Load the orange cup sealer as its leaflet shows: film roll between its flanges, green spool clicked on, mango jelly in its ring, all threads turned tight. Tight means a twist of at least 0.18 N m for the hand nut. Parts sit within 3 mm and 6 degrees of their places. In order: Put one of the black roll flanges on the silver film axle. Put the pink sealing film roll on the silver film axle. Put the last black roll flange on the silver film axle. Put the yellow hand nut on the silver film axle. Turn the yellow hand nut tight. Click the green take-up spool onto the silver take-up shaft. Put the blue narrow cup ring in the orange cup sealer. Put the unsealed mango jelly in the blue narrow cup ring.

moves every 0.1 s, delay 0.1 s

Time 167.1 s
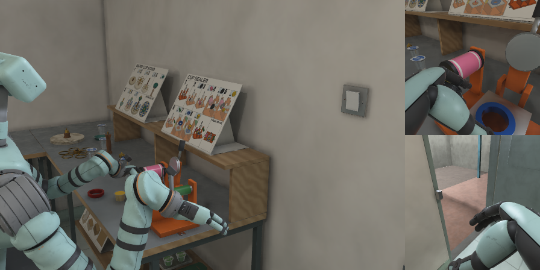C516 R510621468544571555579499439062t512502604i517576606m503576606e444658441 L450646595572569502503500400059t513510603i513414605m505464562e353651584

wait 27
L496493502500499500500t500495501i500502500
L492484505500498500500t500491501i500505500
L486474510500496500500
L481466515500494500500i499500499e511494504
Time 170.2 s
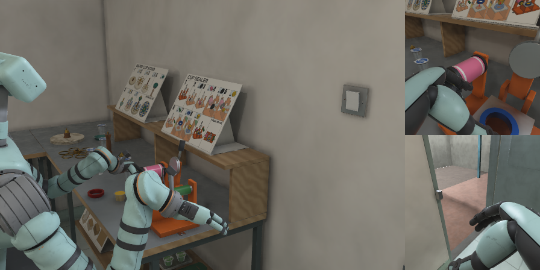C516 R510621468544571555579499439062t512502604i517576606m503576606e444658441 L447639598572570505506500400047t513503604i513422607m505464562e354651583

L475465520500493500500e509493505
L470470525500491501500i500497498e505495504
L466482528500490501500t500499501i500494499e496497505
L463495530500489501500t500494501i500498500m500500499e484499507
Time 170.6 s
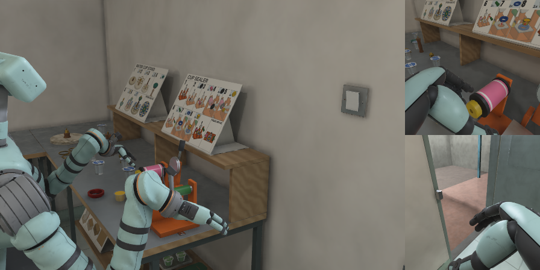C516 R510621468544571555579499439062t512502604i517576606m503576606e444658441 L434627609570570513519500402046t513501604i513422607m505464562e354650584

L463508531500489501500t499500500i500495498m500499500e472499507
L464519530500490501500t500502500i500499499e464499506
L467529526500490501500t500502499m500500501e459499504
L471536523500491500500t500495500i500504501m500500499e461498502
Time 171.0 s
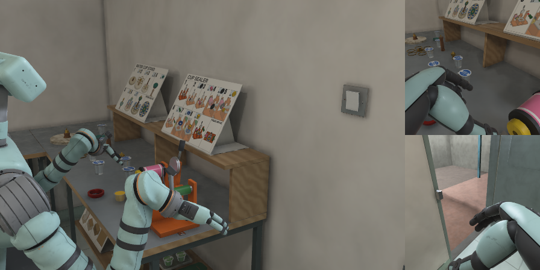C516 R510621468544571555579499439062t512502604i517576606m503576606e444658441 L417637623566571524535499406047t513500605i513419606m505463562e337651585

L476541520500493500500t500501500i500501500m500501500e464497499
L479544517500494501500t500502500e471498496
L481544514501495501500m500500501e478498495
L484541511501495500500e485499496
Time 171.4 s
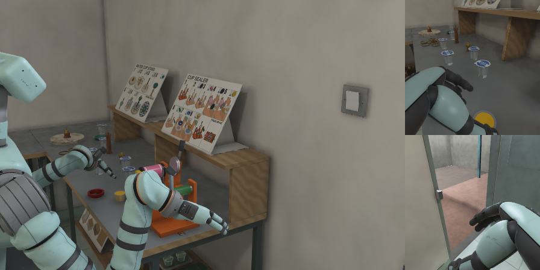C516 R510621468544571555579499439062t512502604i517576606m503576606e444658441 L409654630564571530542500409046t513501605i513420606m505464562e320650582

L488531508
L492520505500498500500
L496510501
hold
